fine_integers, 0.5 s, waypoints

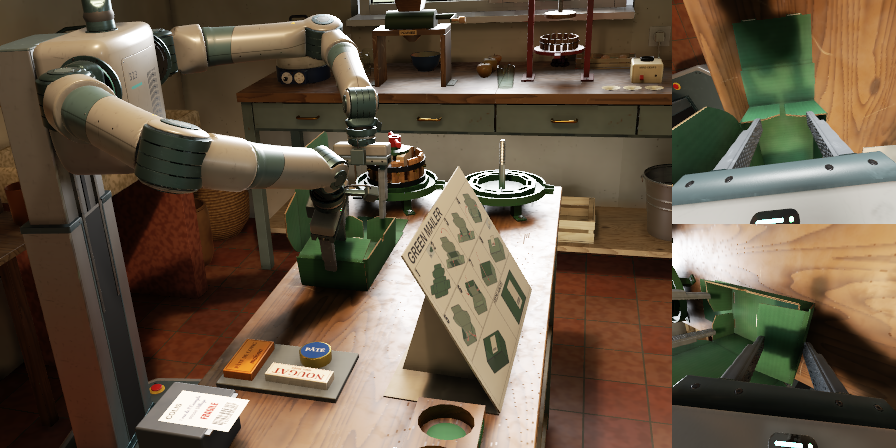R 554 -155 86, -5 49 -87, -17 -86 -48, 69. L 594 59 86, -1 -14 -99, 99 -16 1, 79. Base. Camera 784 -1560 747, -15 91 -39, 99 13 -7
55352,-15454,8595,-26246,2081,1232,6915,59434,5945,8551,23178,19696,-1491,7899,0,0,0

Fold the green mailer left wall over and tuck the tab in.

55949,-14834,4040,-29574,2813,6870,4968,59300,5963,7633,23268,19615,-1594,7952,-7,-7,-9
